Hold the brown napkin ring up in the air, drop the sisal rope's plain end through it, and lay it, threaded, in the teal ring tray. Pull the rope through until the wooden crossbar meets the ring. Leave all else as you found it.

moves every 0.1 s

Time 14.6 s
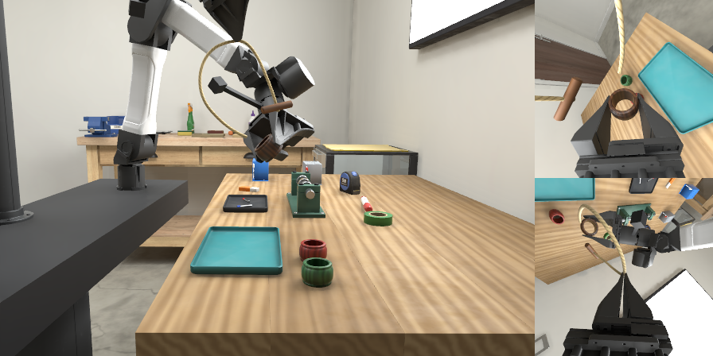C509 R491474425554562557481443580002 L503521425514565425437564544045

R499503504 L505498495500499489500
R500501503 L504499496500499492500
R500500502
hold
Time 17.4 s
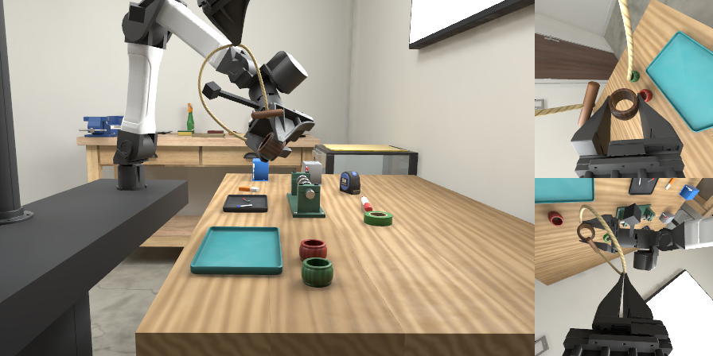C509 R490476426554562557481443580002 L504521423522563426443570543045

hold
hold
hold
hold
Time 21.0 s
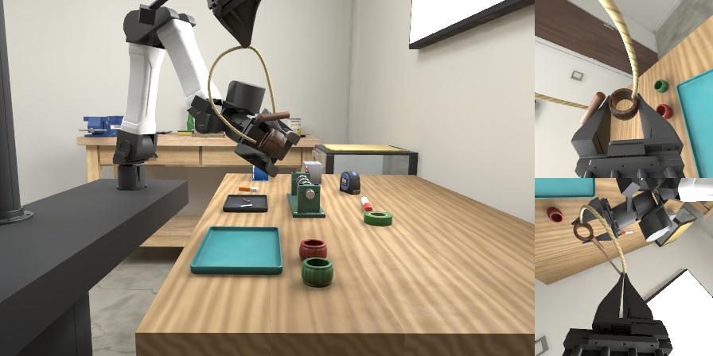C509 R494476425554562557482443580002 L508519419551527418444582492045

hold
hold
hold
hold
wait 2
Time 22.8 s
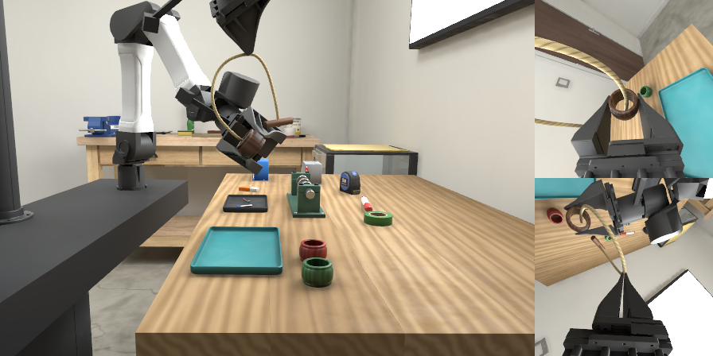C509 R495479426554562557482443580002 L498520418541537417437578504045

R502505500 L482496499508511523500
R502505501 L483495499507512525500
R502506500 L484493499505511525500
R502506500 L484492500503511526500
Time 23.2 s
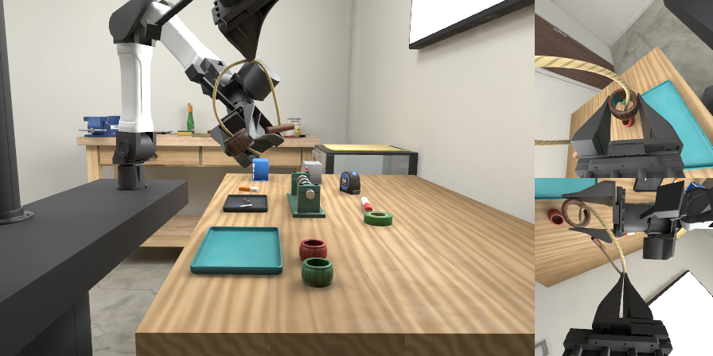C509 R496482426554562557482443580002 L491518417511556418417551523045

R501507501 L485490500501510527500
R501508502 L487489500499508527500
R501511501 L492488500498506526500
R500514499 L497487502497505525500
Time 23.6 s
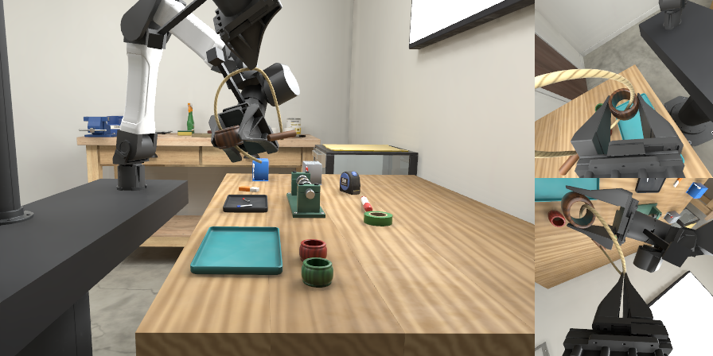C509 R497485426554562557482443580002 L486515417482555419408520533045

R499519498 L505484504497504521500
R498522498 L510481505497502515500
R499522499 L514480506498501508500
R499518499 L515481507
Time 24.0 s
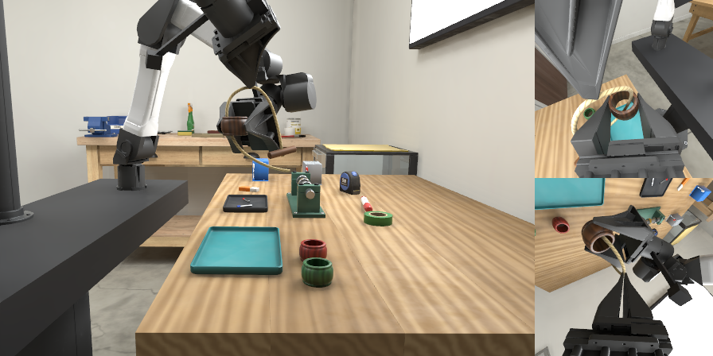C509 R496493425554562557482443580002 L489509419468548418407501536045

L513485506
R499504500 L510488505
R499501500
L503496501
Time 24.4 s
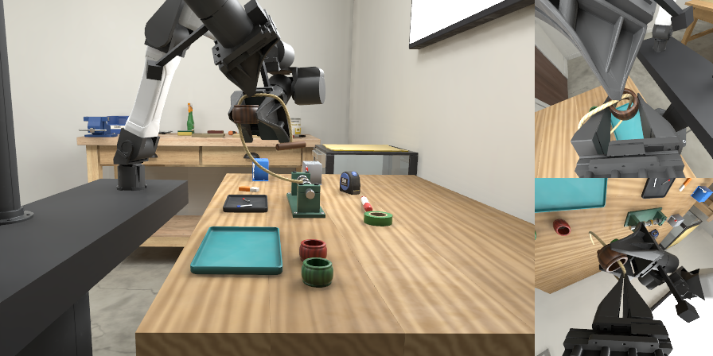C509 R496496425555561557482442580002 L493504421468548418407500537045

hold
hold
hold
R499500499500500500518
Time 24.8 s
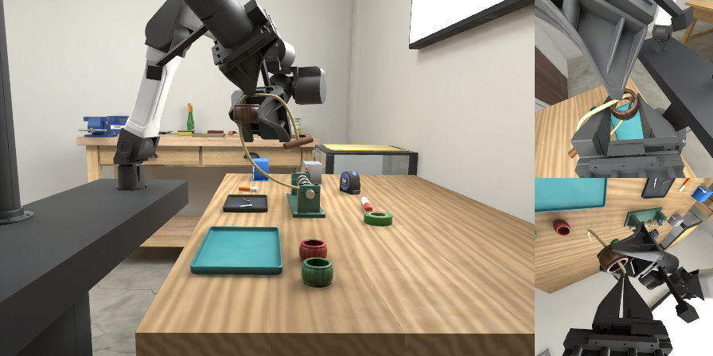C509 R496496425555562557482442580002 L493504421468548418407500537045

hold
R499500500
hold
hold
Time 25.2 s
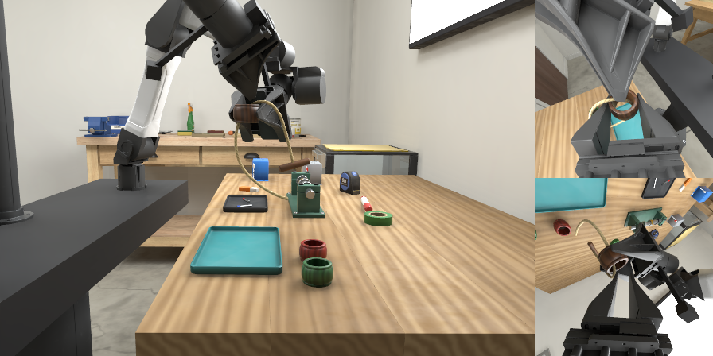C509 R496496425555562557482443580020 L493504421468548418407500537045

hold
R495500495500498497514
R490502490499495493520
R483504483498491486500
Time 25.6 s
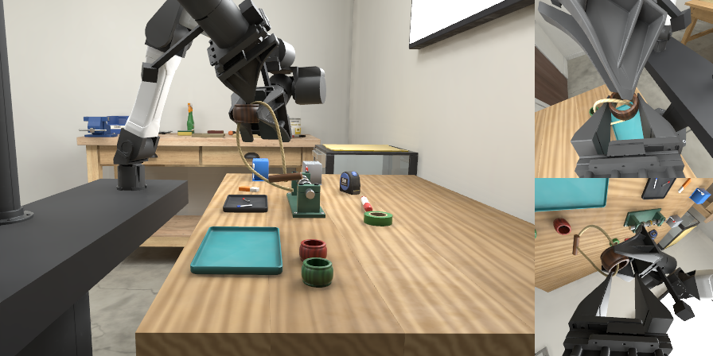C509 R495496424555560558479443579039 L493504421468548418407500537045

R479510477496489481500
R479518479495486476500
R484526485496484473500
R490533493496483471500
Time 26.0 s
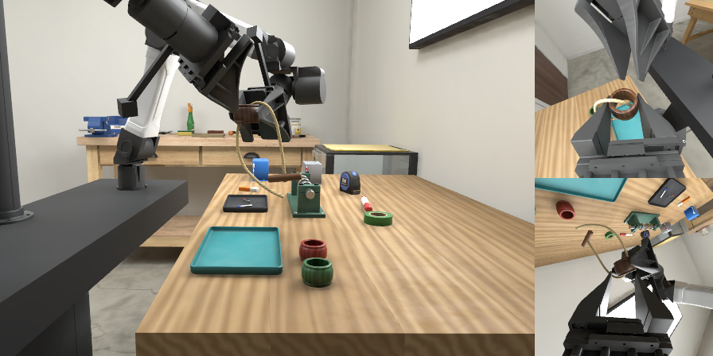C509 R487502416560545566449458575040 L493504421468548418407500537045

R493538499496482470500
R495538501496483470500
R494534502496484472500
R495526501497487477500
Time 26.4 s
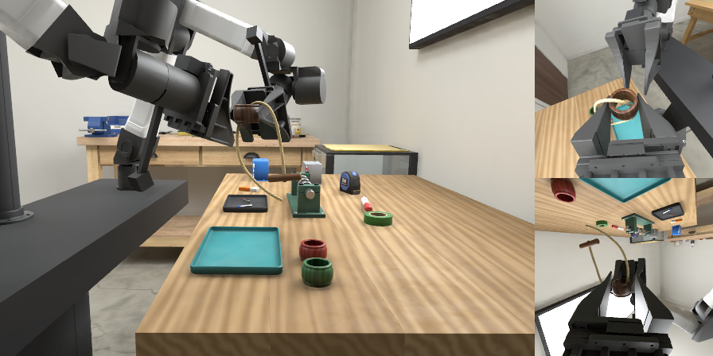C509 R485516416558526577423487562040 L493504421468548418407500537045

R496518501498491484500
R498509500499495492500
R499504500
hold
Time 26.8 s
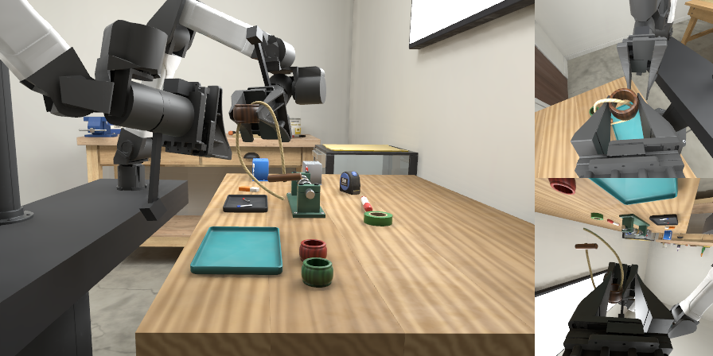C509 R484520417554519582417499555040 L493504421468548418407500537045

hold
hold
hold
hold
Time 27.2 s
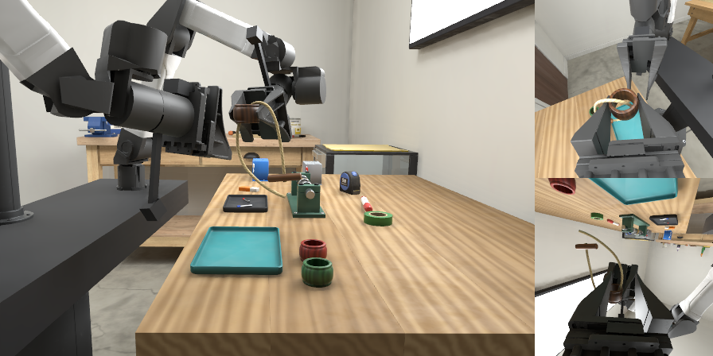C509 R484521417554520582417499555040 L493504421468548418407500537045

hold
hold
hold
hold
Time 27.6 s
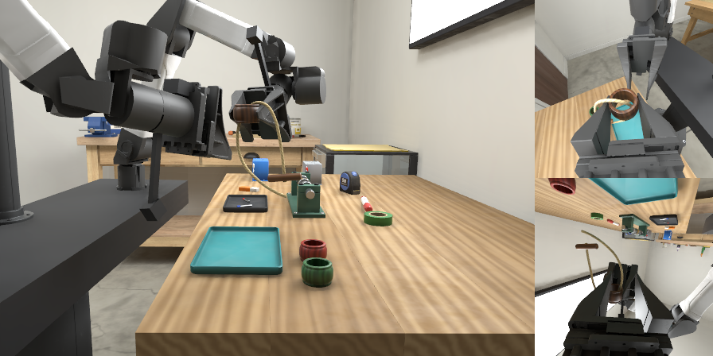C509 R484521417554520582417499555040 L493504421468548418407500537045

hold
hold
hold
hold
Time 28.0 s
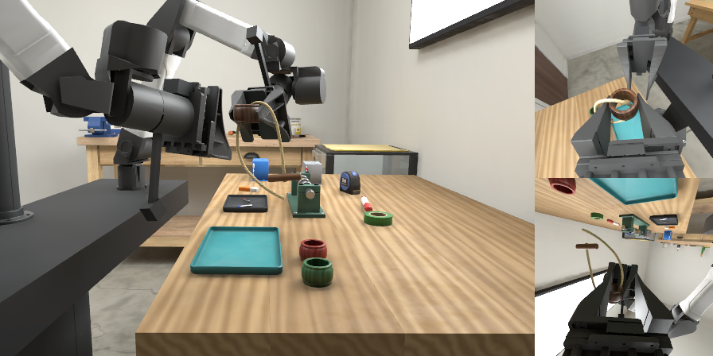C509 R484521417554520582417499555040 L493504421468548418407500537045

hold
hold
hold
hold
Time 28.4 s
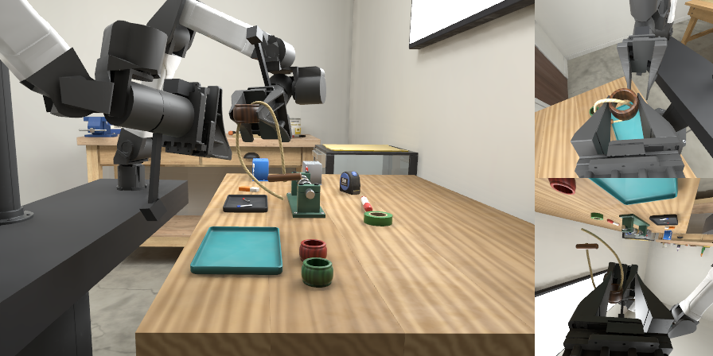C509 R484521417554520582417499555040 L493504421468548418407500537045

hold
R500501500500500499500
hold
hold
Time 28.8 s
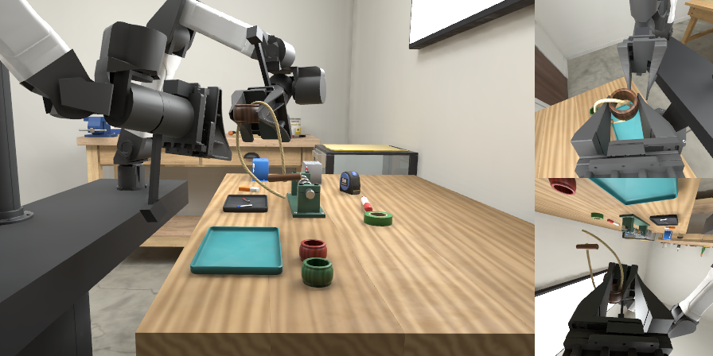C509 R484521417554519582417500556040 L493504421468548418407500537045

hold
hold
hold
hold
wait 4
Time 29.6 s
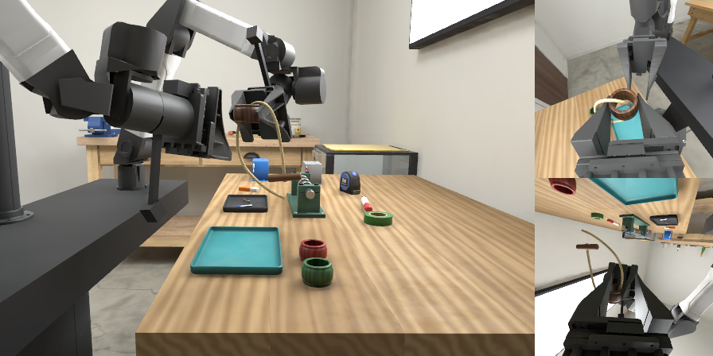C509 R484521417554519582417500555040 L493504421468548418407500537045

hold
R503499503
R507498507500500500494
R512496513
R514496518500500500496
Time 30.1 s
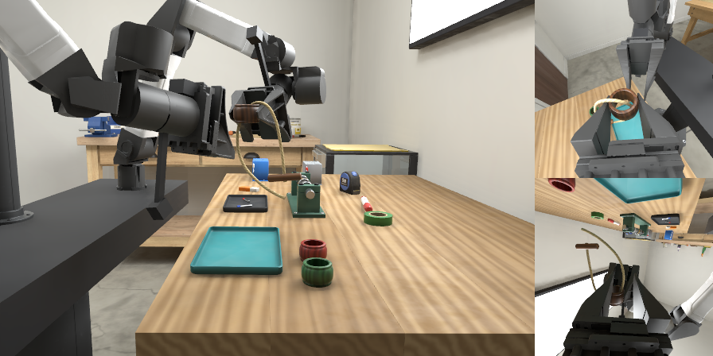C509 R486520419554519582417500555034 L493504421468548418407500537045

R515499520
R514502520500500500500
R511503517
R508502513
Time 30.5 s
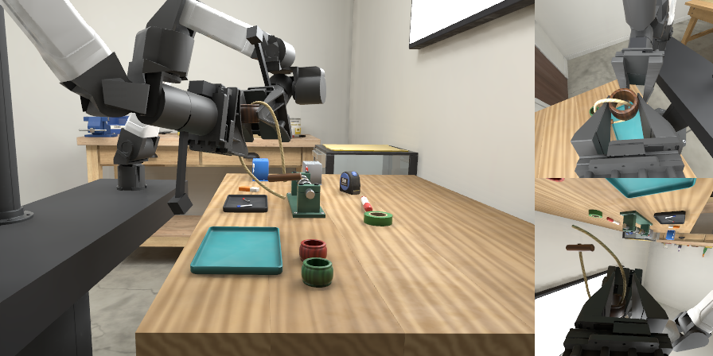C509 R491520426554520582417500555030 L493504421468548418407500537045

hold
R502500503
hold
R501499501500500500470
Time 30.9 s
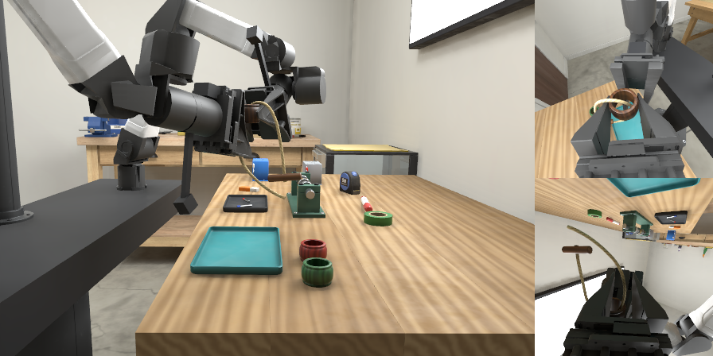C509 R492521428554520582417500555030 L493504421468548418407500537045

hold
hold
hold
hold
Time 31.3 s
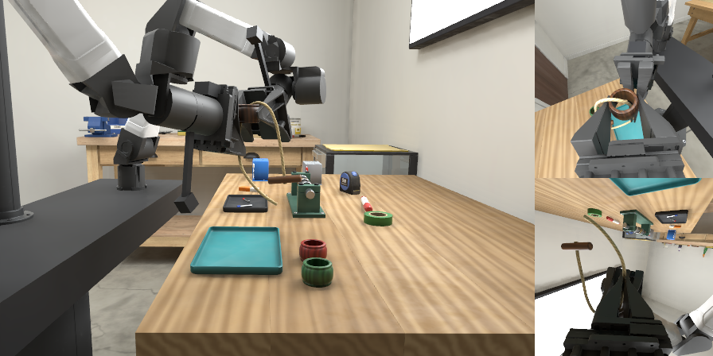C509 R493520428554519582417500555004 L493504421468548418407500537045

hold
R500501495499500500500 L500500500499502497500
R501501490498499501500 L500502500498504493500
R501502482496497502500 L500505502498508487500
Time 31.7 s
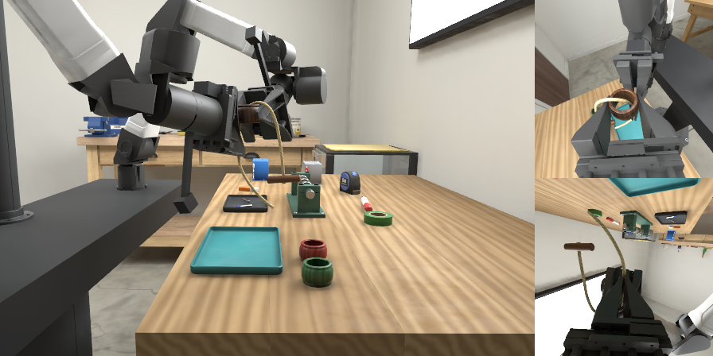C509 R493520427554520582416500555004 L493504421468548419408504539045

R502503474494496502500 L499507503498512482500
R503503466492495503500 L497509504497515476500
R503503461491495503500 L497511506497517472500
R501505462490495504500 L497514507497519470500
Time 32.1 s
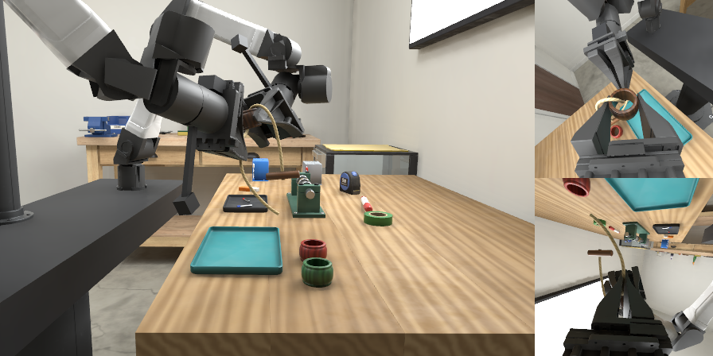C509 R494521415548530583413503550004 L492508422468555423422531554045

R500507467490495504500 L497516507497520470500
R498509473491494504500 L497518507497521470500
R497510478491494503500 L498520507497522471500
R497510481491494503500 L498521506498522471500
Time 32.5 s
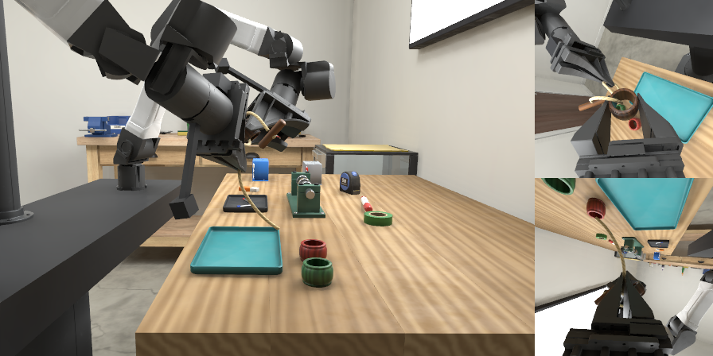C509 R493525404540542581410504543004 L491514425471563428456558569045

R497511483490494503500 L499522506498522471500
R497513486490494503500 L499523507498522472500
R496514487490494503500 L498523508498523472500
R496515490491494504500 L498524508499524472500
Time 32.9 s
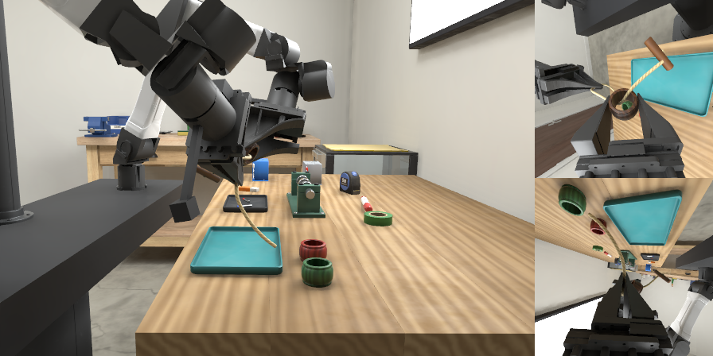C509 R492529398532554578407505535004 L490522427476571434501568573045

R496516492491494504500 L499526507499524472500
R497517494490494504500 L500528506500524473500
R497518494490494503500 L500528506500525473500
R498520495490494503500 L500528507500525474500
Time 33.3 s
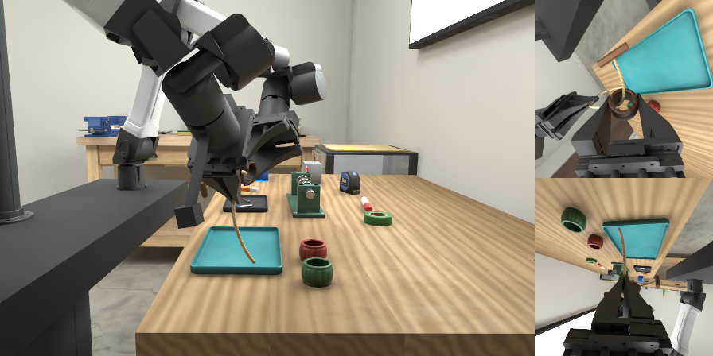C509 R491535396523565573404504527004 L490533430483578440547560564045

R497521496490494503500 L500529508501526474500
R497522498490495503500 L501530509502526475500
R497523500490495503500 L501530509502526475500
R498524500490494504500 L501531507502526475500
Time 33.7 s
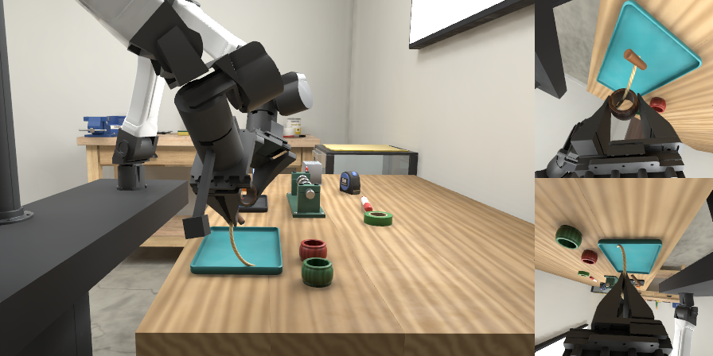C509 R490544395515574565402503519004 L490544433490583446583537542045

R498525500490494504500 L501531506502526475500
R497524500491494503500 L501529505503524478500
R497521501492495502500 L501525504503521481500
R498516501494497502500 L501518502502516486500
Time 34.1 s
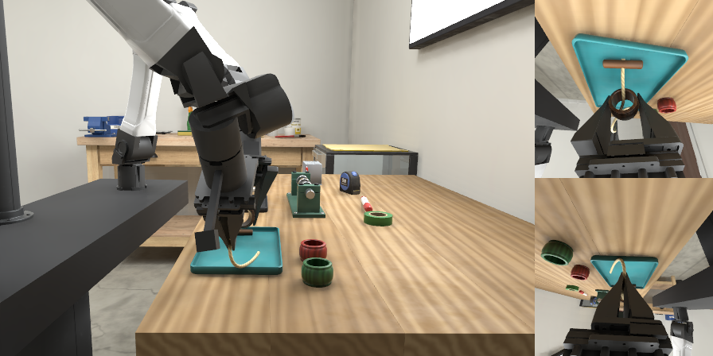C509 R489552395507582557401501512004 L491555435499587450599509514045

R499511500496498501500 L500512501501511490500
hold
R500502500499499500500
R500501500 L501500500
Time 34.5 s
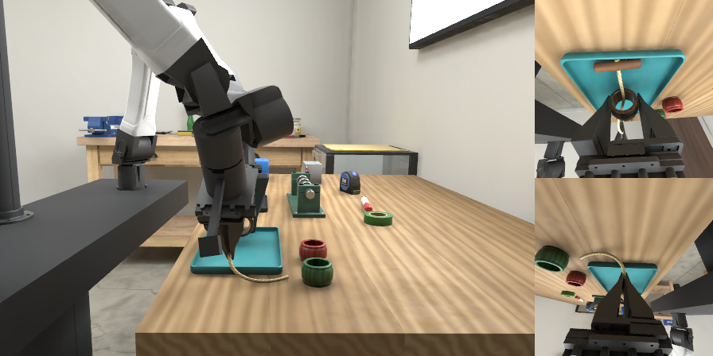C509 R488555396506584554400500510004 L490558435501587451600501505045

hold
hold
R500501497 L501500500
R499501494 L501501500
R498501490 L501502500
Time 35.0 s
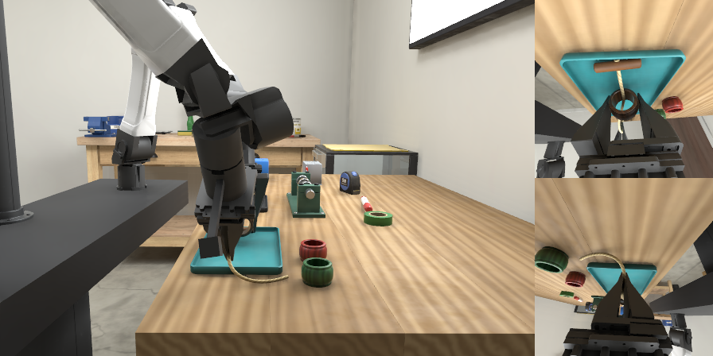C509 R488555394505584554400500510004 L490558435501587451600501505045

R499502486
R500503483 L501503500
R499503483 L501503500
R499504485 L500504500
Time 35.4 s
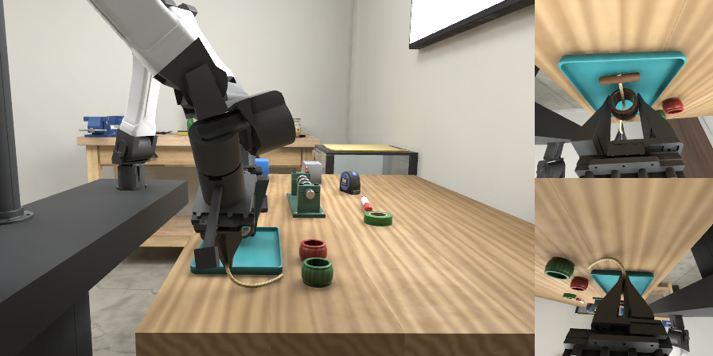C509 R488556388506584554400500510004 L491559435501587451600501505045

R498505487 L500505500
R499505488 L500506500
R499505490 L501506500500500499500
R500504493 L501505501
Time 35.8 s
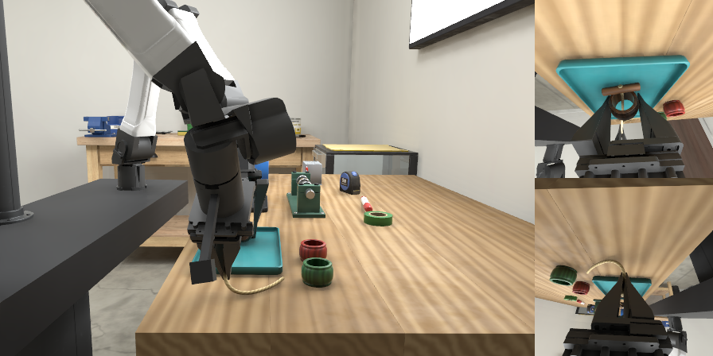C509 R488558384505584554400500510004 L490561435502587450600501505045

R500503495 L501505501
hold
hold
L500504503502500500500
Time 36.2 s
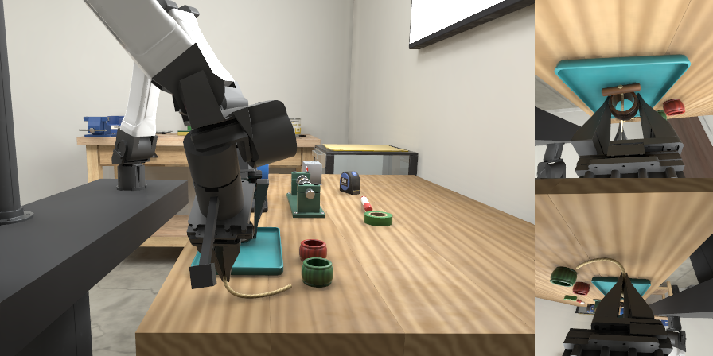C509 R488559384505584555400500509004 L491561435502586449600500504045

hold
R500501498499500500521
hold
hold
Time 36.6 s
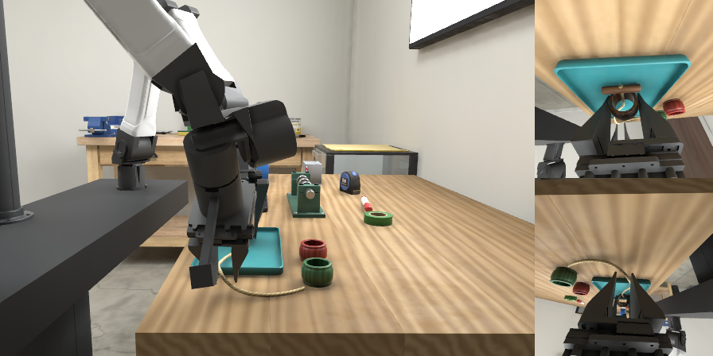C509 R488559383505584555400500509025 L491561435502586449600500504045

R500501498
hold
L499503506
L499502507502500500517
L498502507
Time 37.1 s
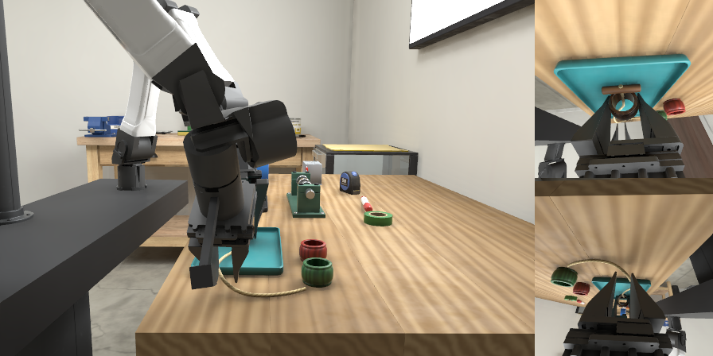C509 R488559383505584555400500510025 L491561435502586449600500504045

hold
L500501504
L501500503
R500497496 L501497504
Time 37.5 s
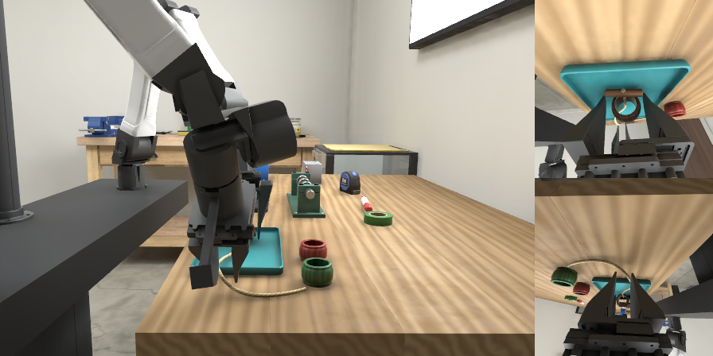C509 R488559383505584555400500510025 L490562436502587450600501504062

R499493493 L500492506
R499486490 L500485509
R498478487 L500476512
R498467485 L500466514
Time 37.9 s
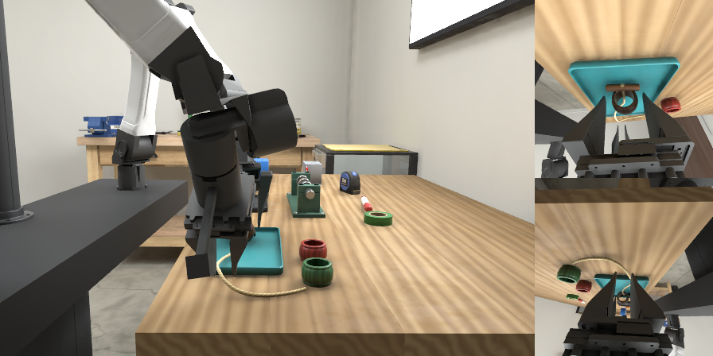C509 R488554380505584554400500510025 L490557439502587450600500504062

R498458485 L500457514
R498455485 L500451512
R498455486 L499450510
R498462489 L498458509
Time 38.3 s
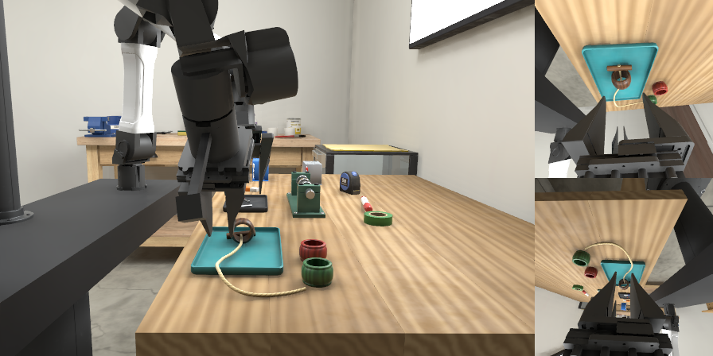C509 R487538374506584554400500510025 L491539443502587451600500504062

R499471493 L498471507
R499484497 L499485504
hold
R500498500
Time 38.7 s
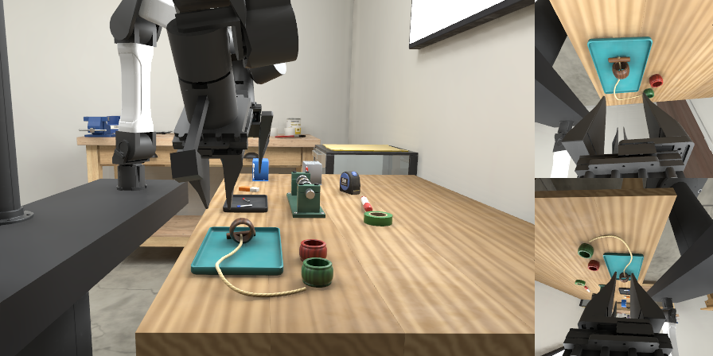C509 R487531372505584554400500510025 L491532445502587451600500505062

hold
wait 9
L499499500
hold
hold
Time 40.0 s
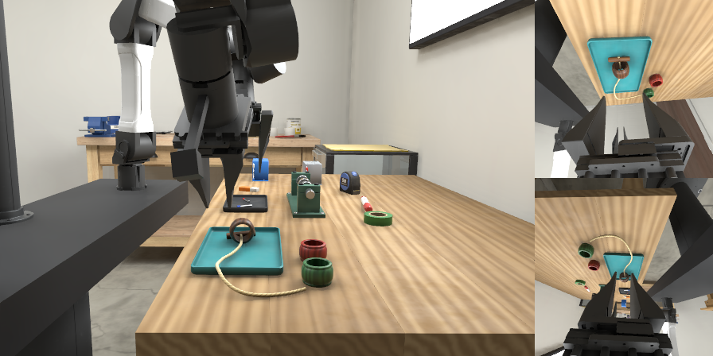C509 R487531372505584554400500510025 L491532445502587451600500505062

done
